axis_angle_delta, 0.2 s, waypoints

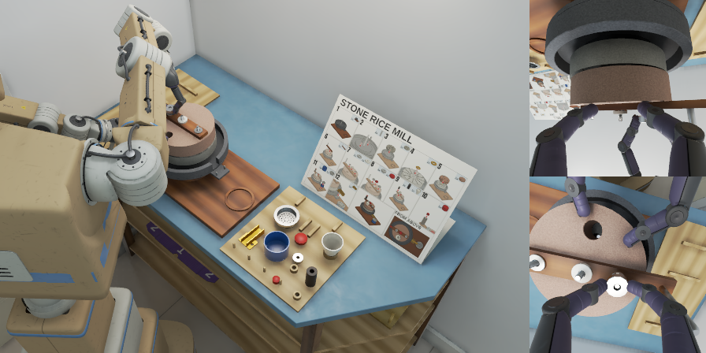R 531 -220 223, -1 -2 -100, 47 89 -2, 22, tips 0 -20 145, 0 18 146. L 456 -196 198, 48 -75 -46, 84 54 0, 49, tips 0 33 146, 0 -33 146. Base. Camera -566 -527 1229, 64 2 -77, 3 -100 0

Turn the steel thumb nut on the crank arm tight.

right position: 0.1 0.0 0.1; rotation: 0.00 -0.03 -1.00 27.4; gripper: 0.7; thumb: 0.0 2.2 -1.0; index: 0.0 -3.2 -1.6
left position: 0.0 0.0 -0.2; rotation: 0.67 0.74 -0.03 0.2; gripper: 5.0; thumb: 0.0 0.0 0.0; index: 0.0 0.0 0.0
base: 0.0 0.0 0.0
